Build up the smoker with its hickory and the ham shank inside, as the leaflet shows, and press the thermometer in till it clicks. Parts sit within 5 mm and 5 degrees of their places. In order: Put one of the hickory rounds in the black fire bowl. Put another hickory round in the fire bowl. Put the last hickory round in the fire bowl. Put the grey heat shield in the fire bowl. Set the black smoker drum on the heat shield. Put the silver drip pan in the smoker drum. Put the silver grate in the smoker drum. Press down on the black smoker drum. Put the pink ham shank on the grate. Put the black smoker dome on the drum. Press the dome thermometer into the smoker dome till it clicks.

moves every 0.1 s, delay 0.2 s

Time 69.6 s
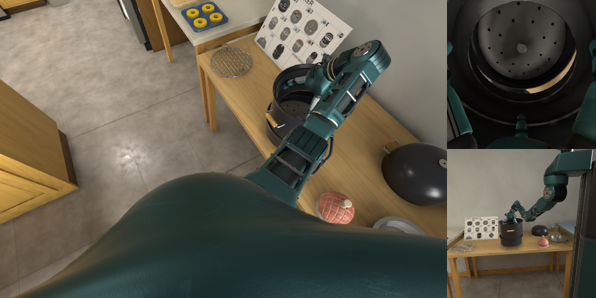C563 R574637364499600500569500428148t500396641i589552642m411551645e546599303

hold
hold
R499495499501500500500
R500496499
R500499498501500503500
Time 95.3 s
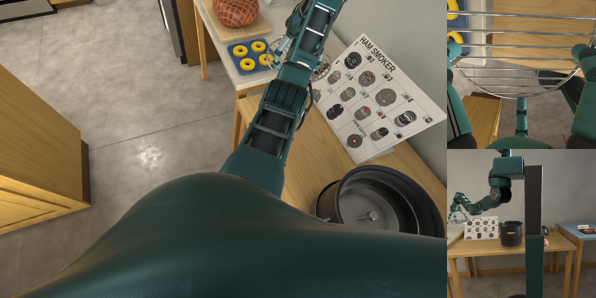C563 R556613393500600500502500400141t500405644i574543650m451528653e531583323

B438501487
B433501487
B430501485
B428501485
B427501484
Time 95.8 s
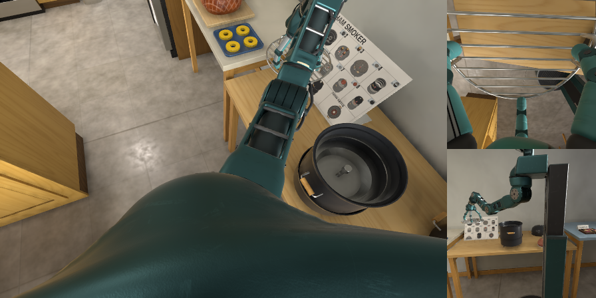C563 R556613393500600500502500400141t500405644i574543650m451528653e531583324

B427501484
B428501484
B430501485
B433501485
B438501487
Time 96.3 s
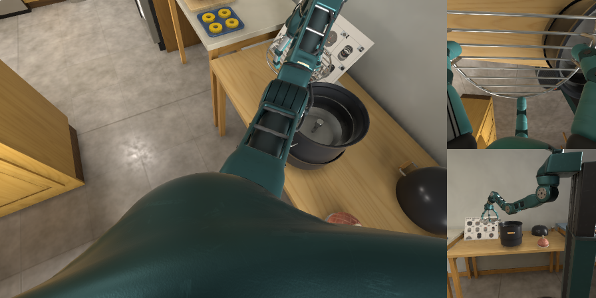C563 R556613394500600500502500400141t500405644i574543650m451528653e531583325

B443501488
B448501489
B455500491
B462500493
B470500494
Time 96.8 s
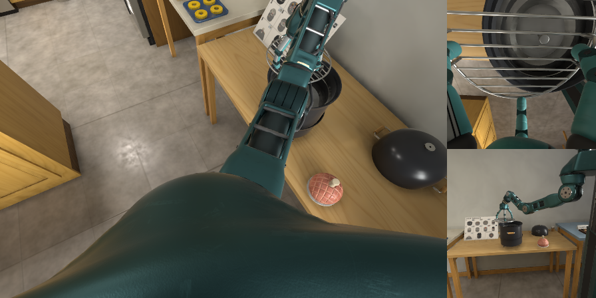C563 R556613394500600501502501400141t500405644i574543650m451528653e531583324

B479500494
B488500497
hold
hold
hold
